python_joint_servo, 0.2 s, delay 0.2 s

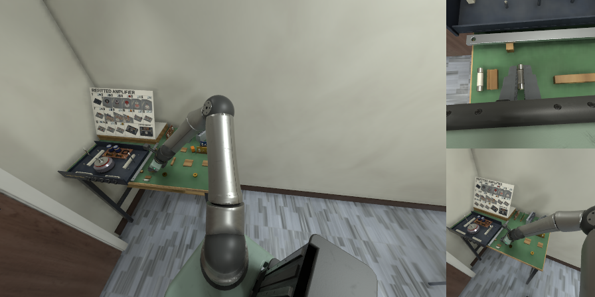R joints 54 51 44 111 36 5 84, 617 -85 24, 57 35 -74, 52 -86 -1, 8. Torso joints 475. Camera -18 85 688, 43 -57 -70, -80 -60 0
arm.servo_j([0.950, 0.883, 0.775, 1.945, 0.630, 0.093, 1.471])
arm.gripper.move(0.008)
torso.move(0.475)

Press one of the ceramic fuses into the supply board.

arm.servo_j([0.944, 0.750, 0.768, 1.948, 0.580, 0.188, 1.611])
arm.gripper.move(0.000)
